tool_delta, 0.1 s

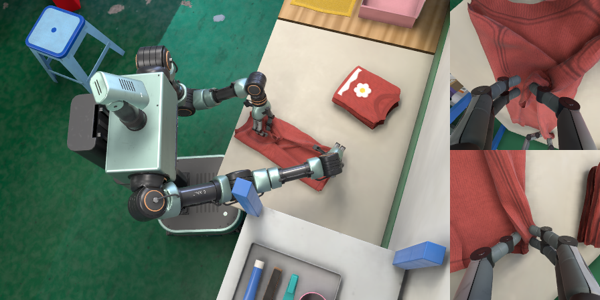R 159 1664 481, 15 90 40, 57 -41 71, 13, tips 0 -15 146, 12 14 147, -12 14 147. L -104 1652 594, 7 89 -46, 63 32 71, 13, tips 0 16 146, 12 -15 146, -12 -15 147. Base. Camera 1695, -15 94 30, 99 16 0

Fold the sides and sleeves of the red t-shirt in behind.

R500498499502500500506t500497499i500503500m500503500 L500498499500500500506t500503499i500498500m500498500
